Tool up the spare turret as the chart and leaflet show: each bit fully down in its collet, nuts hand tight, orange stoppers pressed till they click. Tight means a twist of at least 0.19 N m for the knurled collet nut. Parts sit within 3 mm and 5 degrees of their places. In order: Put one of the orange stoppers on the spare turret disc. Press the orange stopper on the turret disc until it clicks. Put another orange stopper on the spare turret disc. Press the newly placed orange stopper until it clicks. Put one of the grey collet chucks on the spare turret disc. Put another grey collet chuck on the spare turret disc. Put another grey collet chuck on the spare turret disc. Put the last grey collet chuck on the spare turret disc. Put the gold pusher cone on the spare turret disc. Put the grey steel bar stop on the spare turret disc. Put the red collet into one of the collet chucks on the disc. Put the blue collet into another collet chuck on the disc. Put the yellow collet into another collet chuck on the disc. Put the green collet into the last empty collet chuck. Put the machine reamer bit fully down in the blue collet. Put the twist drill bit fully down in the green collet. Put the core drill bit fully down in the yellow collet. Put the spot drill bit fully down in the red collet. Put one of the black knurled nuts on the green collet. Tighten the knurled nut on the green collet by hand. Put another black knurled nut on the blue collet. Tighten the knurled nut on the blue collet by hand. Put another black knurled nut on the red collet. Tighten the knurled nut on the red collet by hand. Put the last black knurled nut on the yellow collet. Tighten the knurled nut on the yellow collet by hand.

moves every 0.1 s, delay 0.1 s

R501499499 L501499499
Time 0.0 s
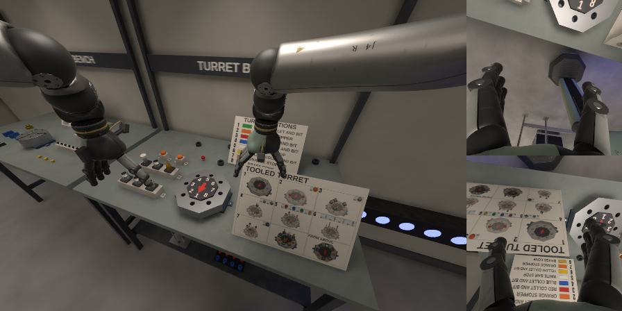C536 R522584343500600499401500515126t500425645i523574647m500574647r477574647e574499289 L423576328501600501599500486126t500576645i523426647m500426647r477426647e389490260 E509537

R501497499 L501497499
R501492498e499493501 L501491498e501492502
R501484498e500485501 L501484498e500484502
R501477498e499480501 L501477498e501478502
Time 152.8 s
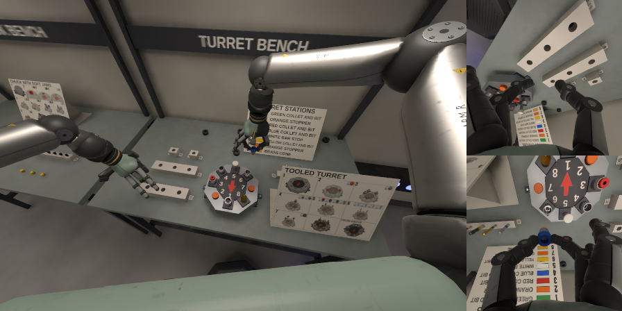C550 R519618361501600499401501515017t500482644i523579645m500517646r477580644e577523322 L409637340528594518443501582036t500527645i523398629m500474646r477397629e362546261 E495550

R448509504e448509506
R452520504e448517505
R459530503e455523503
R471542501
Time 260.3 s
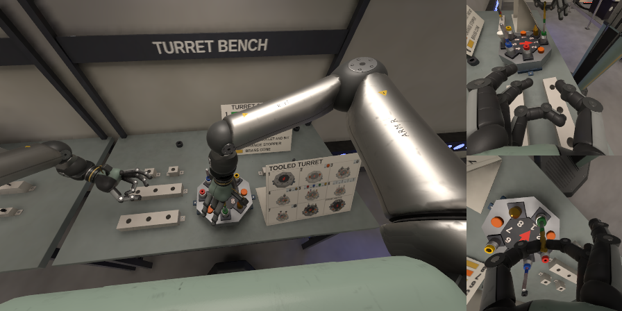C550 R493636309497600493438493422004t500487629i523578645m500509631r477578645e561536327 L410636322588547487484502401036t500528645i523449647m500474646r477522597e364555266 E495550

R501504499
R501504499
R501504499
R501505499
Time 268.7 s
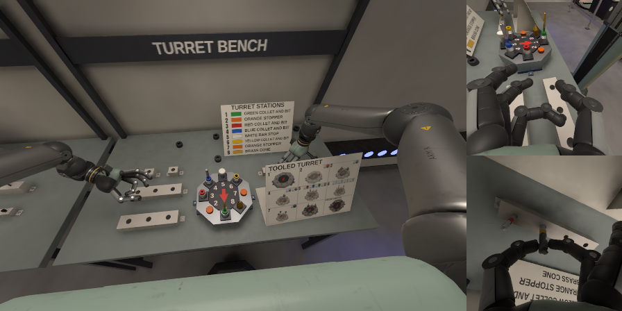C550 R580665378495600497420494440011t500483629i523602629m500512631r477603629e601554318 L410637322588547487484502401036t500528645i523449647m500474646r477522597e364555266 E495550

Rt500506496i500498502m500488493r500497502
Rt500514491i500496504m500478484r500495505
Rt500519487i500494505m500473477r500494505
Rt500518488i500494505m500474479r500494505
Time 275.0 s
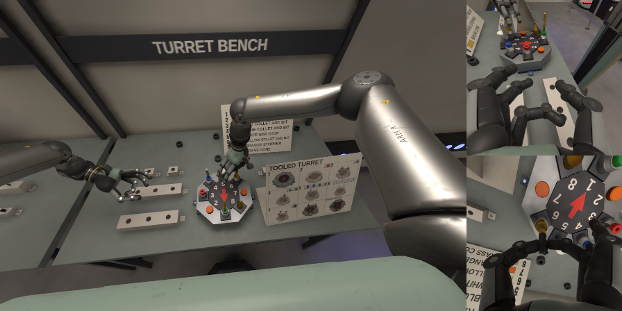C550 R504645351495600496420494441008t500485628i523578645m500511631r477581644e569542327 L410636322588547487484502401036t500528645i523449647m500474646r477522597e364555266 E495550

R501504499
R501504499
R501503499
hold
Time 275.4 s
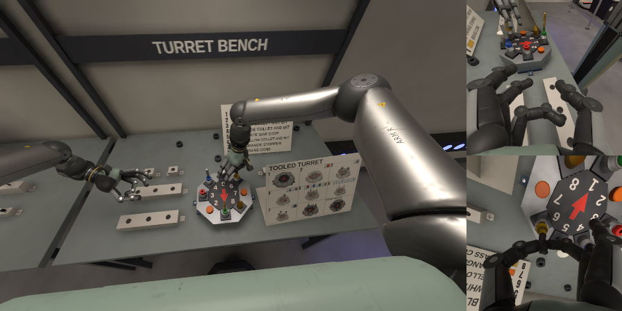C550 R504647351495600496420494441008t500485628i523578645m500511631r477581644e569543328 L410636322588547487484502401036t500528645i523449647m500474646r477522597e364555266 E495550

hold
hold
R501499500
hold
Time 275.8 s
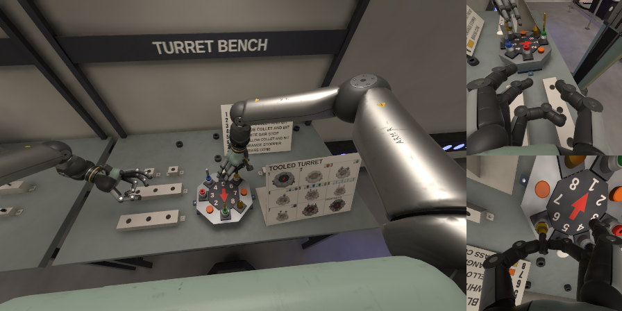C550 R504647351496600496420494441008t500485628i523578645m500511631r477581644e569543328 L410636322588547487484502401036t500528645i523449647m500474646r477522597e364555266 E495550

hold
hold
hold
R501499499
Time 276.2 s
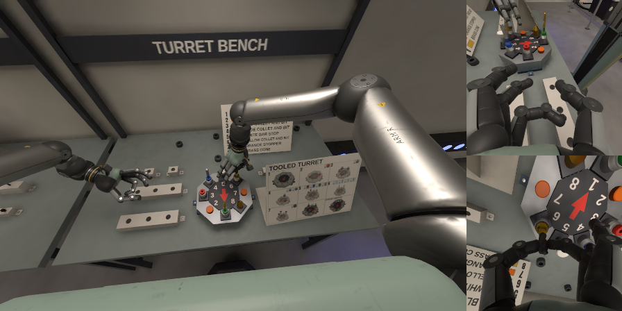C550 R504647351496600496420494441008t500485628i523578645m500511631r477581644e569543328 L410636322588547487484502401036t500528645i523449647m500474646r477522597e364555266 E495550

hold
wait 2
R501501498t500510494m500483489
R502502498t500500499m500499500
Rt500499500m500500501
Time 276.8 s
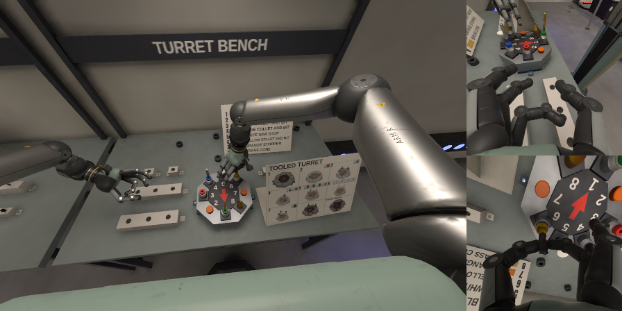C550 R504647351495600496420494441008t500485628i523578645m500511631r477581644e569543328 L410636322588547487484502401036t500528645i523449647m500474646r477522597e364555266 E495550

Rm500501500
R501501499500501500500t500499500
Rt500499500m500500499
Rt500495500i500502499m500504499r500501499
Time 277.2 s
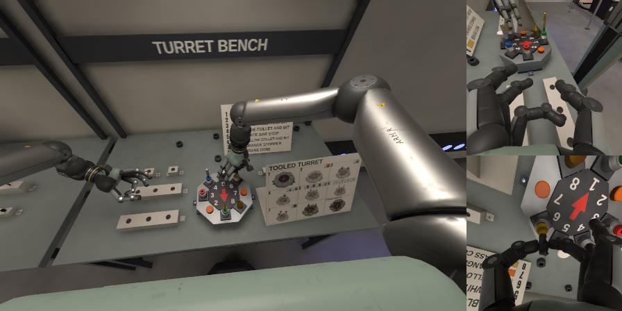C550 R504648351495600496419494442011t500483628i523578645m500513631r477581644e569544328 L410636322588547487484502401036t500528645i523449647m500474646r477522597e364555266 E495550

Rt500491501i500512494m500509499r500511493
Rt500493501i500514492r500516490
Rt500497500i500516490m500505500
R501497499t500501500i500514490m500501500r500511492
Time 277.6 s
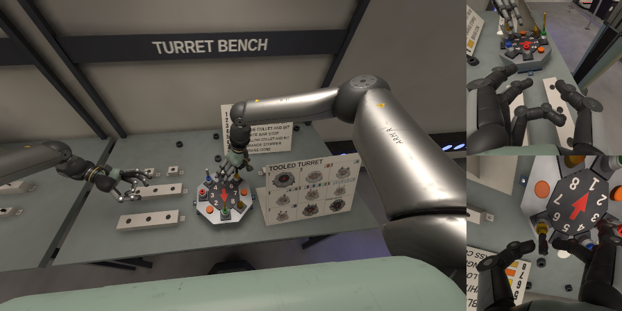C550 R504648351495600496419494442026t500477629i523589639m500520630r477592637e569544328 L410636322588547487484502401036t500528645i523449647m500474646r477522597e364555266 E495550

R501482499i500510492r500508494
R504467501i500506495
R517467510r500503497
R532475521
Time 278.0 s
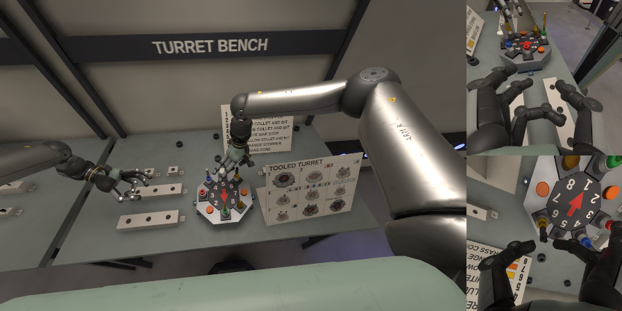C550 R505639352495600496419494441025t500478629i523601630m500521630r477601630e571540327 L410636322588546487484502401036t500528645i523449647m500474646r477522597e364555266 E495550

R542488528
R544497531i500501500
R546501532e512499497
R545502529501500499500e510498497
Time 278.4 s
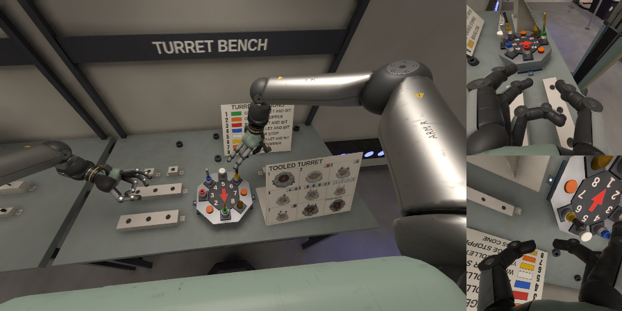C550 R522635365495600495419493442025t500478629i523603629m500520630r477602629e579536325 L410636322588547487484502401036t500528645i523449647m500474646r477522597e364555266 E495550

R546502526e511500497
R549503522
R551503518
R552504514
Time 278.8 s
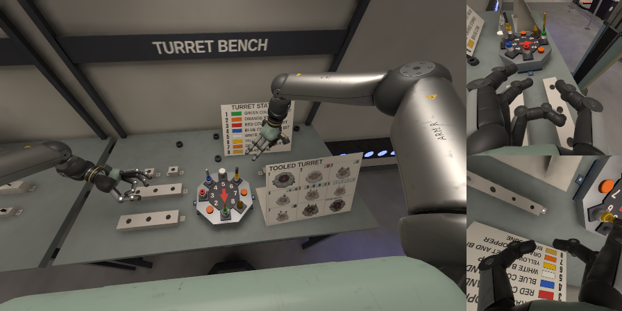C550 R543636376496600496419494441025t500478629i523603629m500520630r477602629e586536323 L410636321588546487484502401036t500528645i523449647m500474646r477522597e364555266 E495550

R554504510
R554504505
R554503501
R555504498
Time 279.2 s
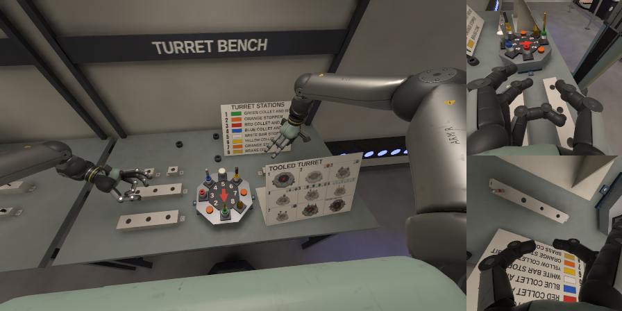C550 R568638381496600496419494442025t500478629i523603629m500520630r477602629e598538319 L410636321588547487484502401036t500528645i523449647m500474646r477522597e364555266 E495550

R553509496
R551516496
R546526497e511522496
R536533497e507530499
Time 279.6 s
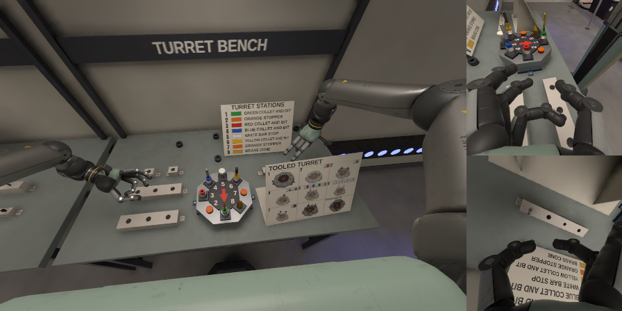C550 R588644380495600496419494442025t500478629i523603629m500520630r477602629e604540316 L410636322588547487484502401036t500528645i523449647m500474646r477522597e364555266 E495550

R523537497501500499500e501528501
R510532498
R502518499
R500505499
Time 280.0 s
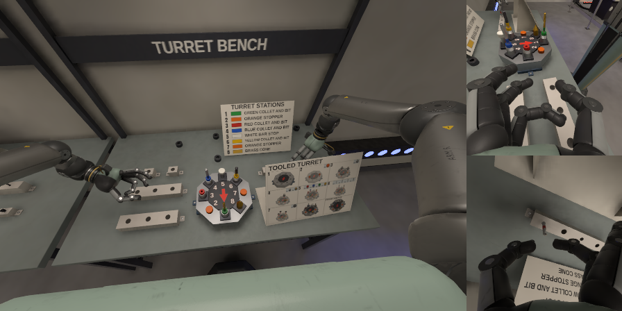C550 R596658379496600496419495441025t500478629i523603629m500520630r477602629e606551315 L410636321587547487484502401036t500528645i523449647m500474646r477522597e364555266 E495550

hold
R500499498
hold
hold
hold
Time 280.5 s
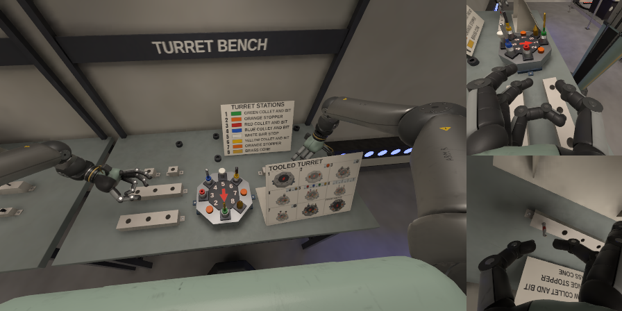C550 R596658380496600497419495441025t500478629i523603629m500520630r477602629e606552315 L410636322588547487484502401036t500528645i523449647m500474646r477522597e364555266 E495550

hold
hold
R498505498t500503500m500497500
R497512498500499500500t500502499m500497499r500500501
R498517498t500508497i500497502m500488495r500497503
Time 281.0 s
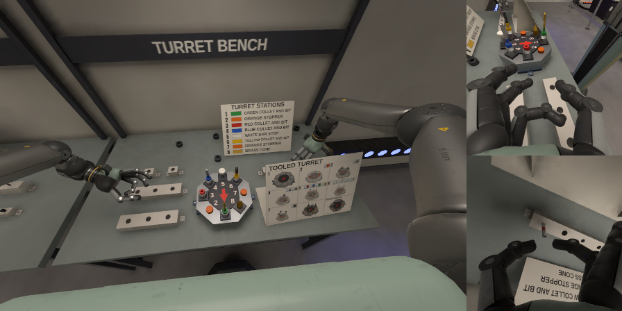C550 R595660380496600497419495441022t500479629i523603629m500519630r477602629e606552315 L410636322588547487484502401036t500528645i523449647m500474646r477522597e364555266 E495550

R499518499500499501500t500502501i500500499m500498501r500501500
R500516499t500504499i500499501m500494498r500498501
R501512499t500498502i500502498m500504503r500501499
R500507499t500499501r500502498
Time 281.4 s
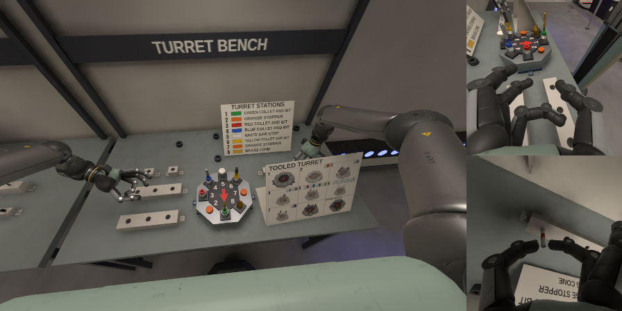C550 R595668379495600496420494440012t500483628i523602630m500513628r477600632e603557316 L410636321588547487484502401036t500528645i523449647m500474646r477522597e364555266 E495550

Rt500498501m500504502r500503498
R500499498r500504496
Rr500502498
Rt500503500m500498500
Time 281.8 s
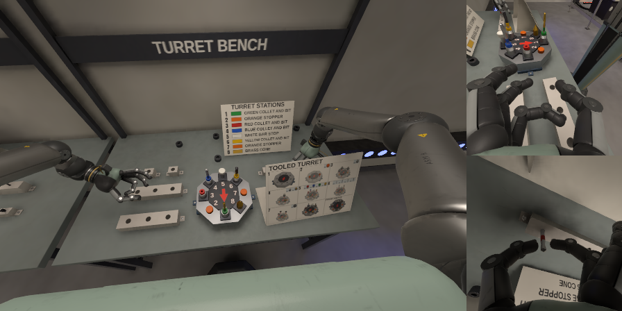C550 R595669380495600497420494440017t500482629i523602629m500517631r477602629e603558317 L410636322588547487484502401036t500528645i523449647m500474646r477522597e364555266 E495550

Rt500506500m500495500
hold
Rt500504500m500495500
Rt500503500m500495500
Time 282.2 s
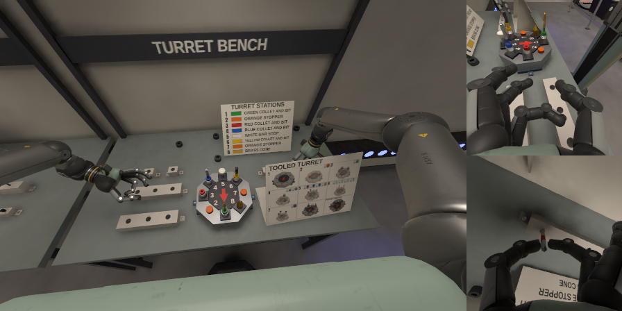C550 R595669380495600497420494440008t500486629i523602629m500512631r477603629e603558317 L410636322588547487484502401036t500528645i523449647m500474646r477522597e364555266 E495550

Rt500503500m500495500
Rt500502498m500495497r500499501
Rt500509493i500498502m500484489r500495504
Rt500515488i500496504m500475480r500494505
Rt500517487i500494505m500474478r500494505
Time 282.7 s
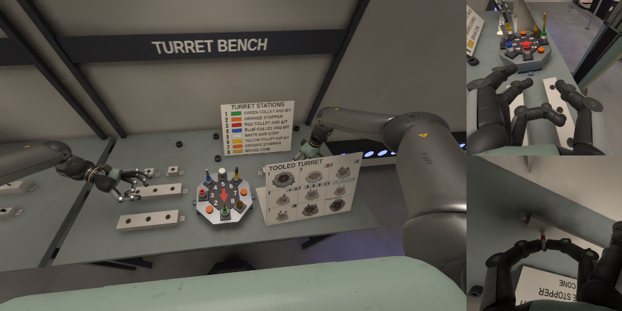C550 R595669380495600497420494440003t500488629i523602629m500509630r477601630e603558317 L410636322588547487484502401036t500528645i523449647m500474646r477522597e364555266 E495550

Rt500518487i500494505m500472478r500494505
Ri500494505r500494505
Ri500493505r500493505
Ri500493504m500472477r500493504
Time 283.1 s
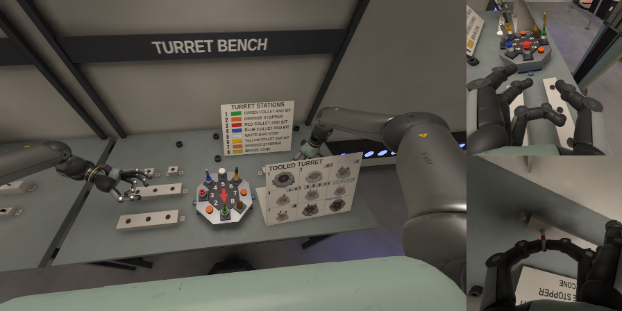C550 R595669380495600497420494440002t500489628i523596635m500508630r477594636e603558317 L410636322588547487484502401036t500528645i523449647m500474646r477522597e364555266 E495550

Ri500493504r500496503
R500497499i500493504r500495503
R500489499i500493504
R501477498i500493504r500499501
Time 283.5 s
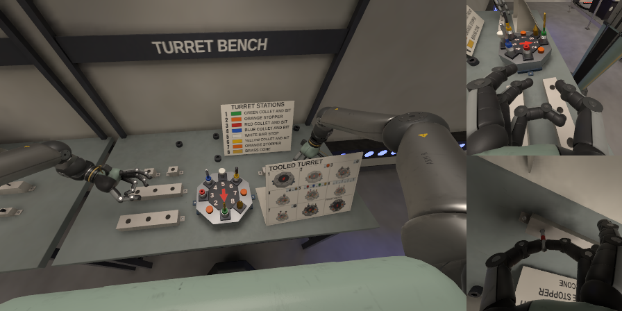C550 R595669380495600497420494440002t500489629i523587640m500508630r477588641e603558317 L410636321588547487484502401036t500528645i523449647m500474646r477522597e364555266 E495550

R501463498i500494503r500499501
R501452498
R500446499i500497501r500502498
R500445498e503468496
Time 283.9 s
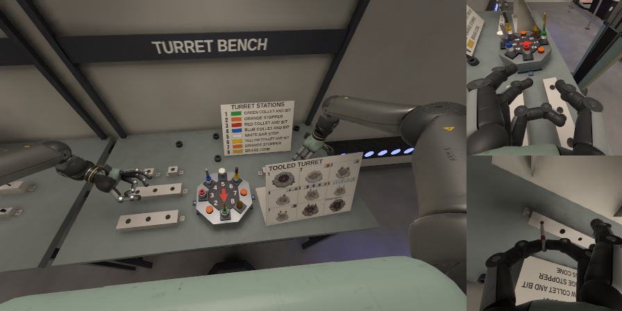C550 R595654380495600497420495440002t500489629i523580644m500508630r477585642e607549314 L410636321588547487484502401036t500528645i523449647m500474646r477522597e364555266 E495550

R498444498e500470497
R496445496e499473497
R489448494
R480452491e495473497
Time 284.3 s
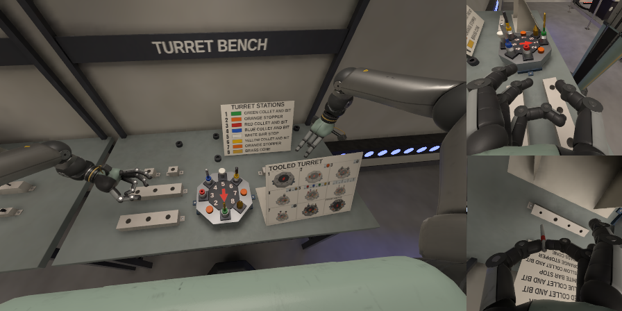C550 R594631379495600497420495440002t500489629i523578645m500508630r477584643e610536311 L410636322588547487484502401036t500528645i523449647m500474646r477522597e364555266 E495550

R469460487e493473497
R460468483e491474498
R454480481e490480500
R450488480e489488503
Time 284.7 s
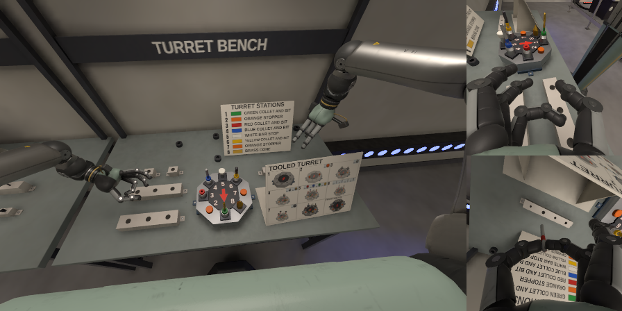C550 R582613374496600497420495440002t500489629i523578645m500508630r477583643e609525308 L410636322588547487484502401036t500528645i523449647m500474646r477522597e364555266 E495550

R449495479e488494506
R450499480e483490507
R450500480e480490509
R450500479e479495511
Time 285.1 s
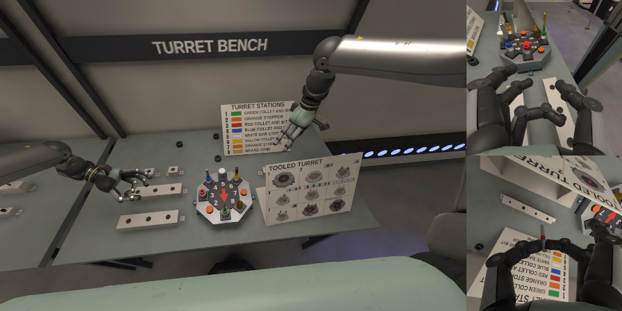C550 R560610366496600497420495440002t500489629i523578645m500508630r477583643e605519309 L410636322588547487484502401036t500528645i523449647m500474646r477522597e364555266 E495550

R449499479e478498512
R449500479e475499513
R449500480
R451499480
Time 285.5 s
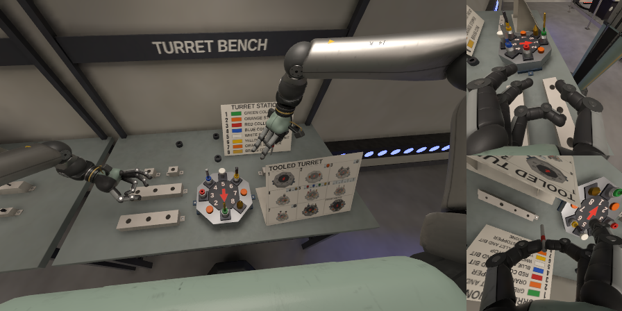C550 R535611356496600497420495440002t500489629i523578645m500508630r477583643e593517315 L410636322588547487484502401036t500528645i523449647m500474646r477522597e364555266 E495550

R450499480
R449499479
R450499479e462498510
R451500479e460498508
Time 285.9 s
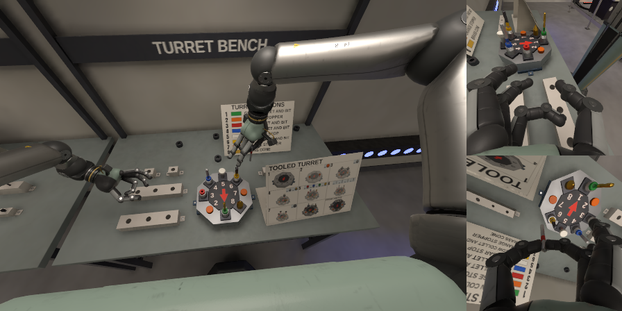C550 R515610348496600497420495440002t500489629i523578645m500508630r477583643e582518319 L410636322588547487484502401036t500528645i523449647m500474646r477522597e364555266 E495550

R450499480
R450500480
R451503480
R452508480
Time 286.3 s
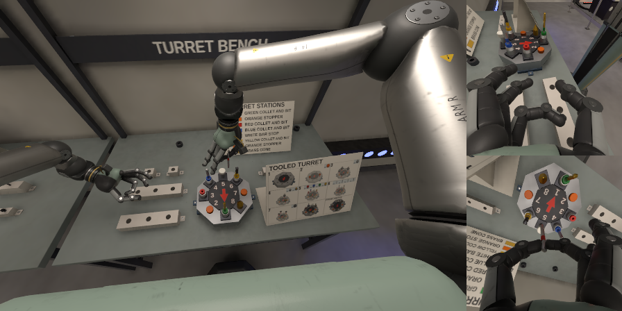C550 R490611339496600497420495440002t500489629i523578645m500508630r477583643e560518322 L410636322588547487484502401036t500528645i523449647m500474646r477522597e364555266 E495550

R455517481e455511501
R459527483
R469537487
R479544491
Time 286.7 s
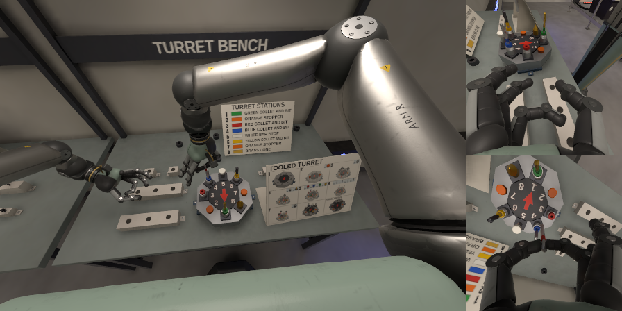C550 R473618332497600497420495440002t500489629i523578645m500508630r477583643e545522322 L410636322588547487484502401036t500528645i523449647m500474646r477522597e365555266 E495550

R490542494
R497534497
R500519499
hold
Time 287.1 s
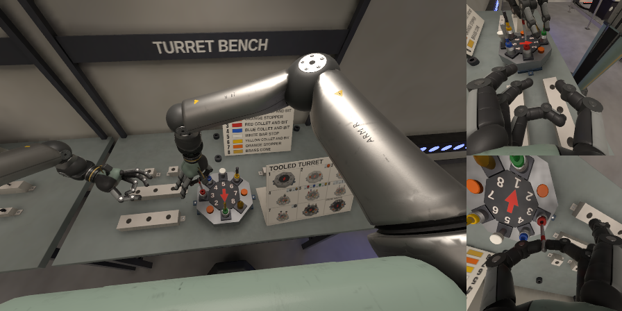C550 R467637329496600496420495440002t500489629i523578645m500508630r477583643e537535324 L411636322588547487484502401036t500528645i523449647m500474646r477522597e365555266 E495550

hold
hold
hold
R502499499
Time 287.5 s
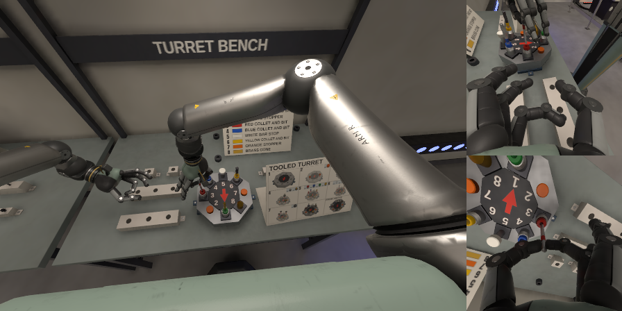C550 R467637329496600497420495440002t500489629i523578645m500508630r477583643e537535324 L410636322588547487484502401036t500528645i523449647m500474646r477522597e365555266 E495550

R502500499
R502501500
R501502500
R501503500499500501500
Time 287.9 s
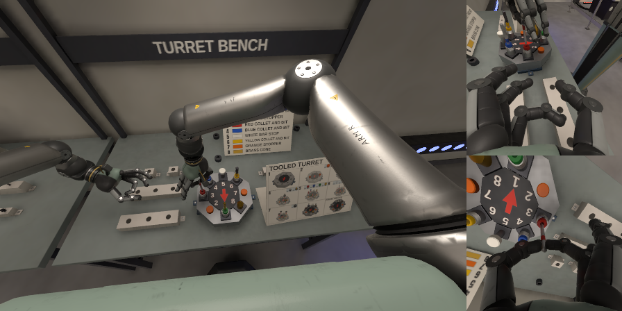C550 R467638330496600497420495440002t500489629i523578645m500508630r477583643e537536324 L410636322588547487484502401036t500528645i523449647m500474646r477522597e364555266 E495550

R502504500
R502504500
R501504499
R501504498
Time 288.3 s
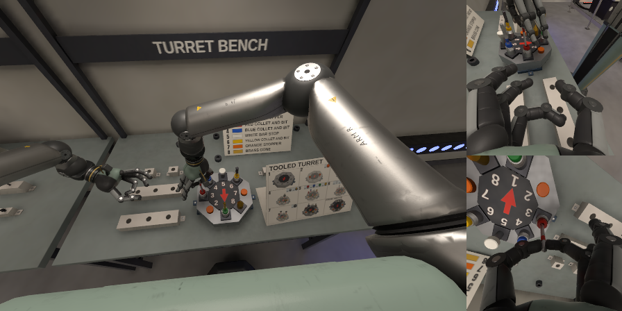C550 R467640330495600496420494440002t500489629i523578645m500508630r477583643e537537324 L410636322588547487484502401036t500528645i523449647m500474646r477522597e364555266 E495550

R502505498
R502505499
R501504499
R501504499
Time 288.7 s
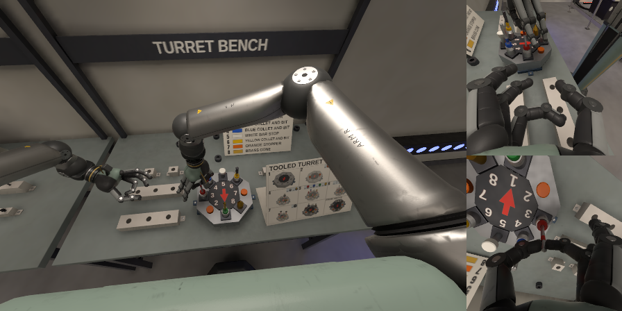C550 R467642330495600496420494440002t500489629i523578645m500508630r477583643e537539324 L410636322588547487484502401036t500528645i523449647m500474646r477522597e365555266 E495550

R501505499
R501505499
R501504499e496501499
R501504499
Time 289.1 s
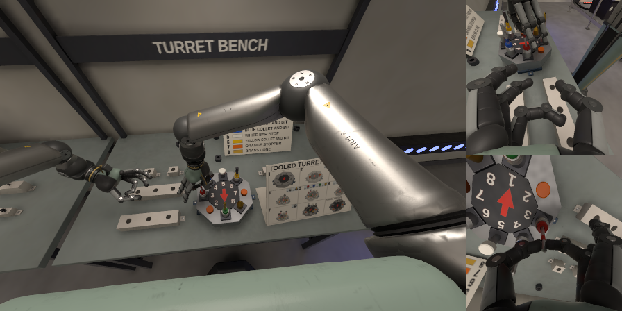C550 R467645330495600496420494440002t500489629i523578645m500508630r477583643e537540324 L410636322588547487484502401036t500528645i523449647m500474646r477522597e365555266 E495550

R502504499
R502505499
R501505499
R501505499
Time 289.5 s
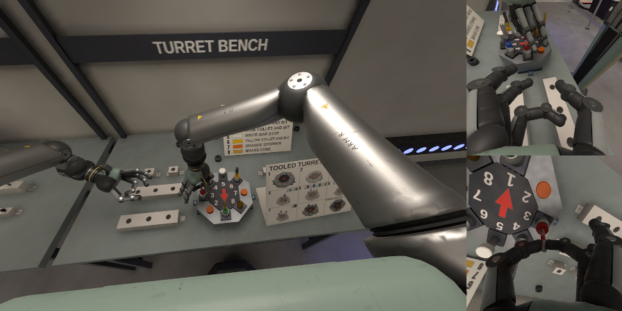C550 R467647330495600496420494440002t500489629i523578645m500508630r477583643e536541324 L410636322588547487484502401036t500528645i523449647m500474646r477522597e365555266 E495550

R501504499
R501504499
R502505499
R502505499
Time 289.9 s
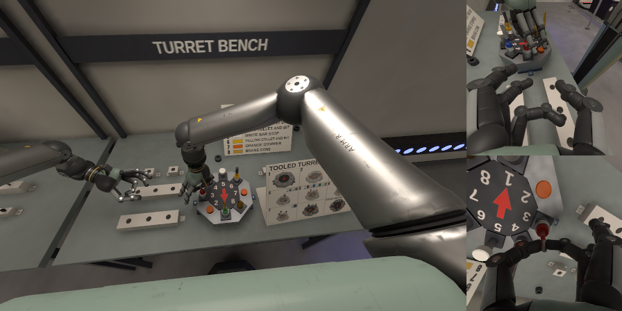C550 R467649330495600496420494440002t500489629i523578645m500508630r477583643e536542324 L410636322588547487484502401036t500528645i523449647m500474646r477522597e365555266 E495550

R501504499
R501504499
R501504499
hold
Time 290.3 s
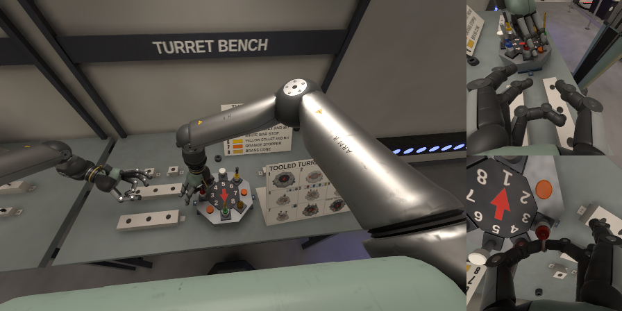C550 R467652330495600496420494440002t500489628i523578645m500508630r477583643e535544324 L410636322588547487484502401036t500528645i523449647m500474646r477522597e364555266 E495550

hold
hold
R501499499
hold
hold
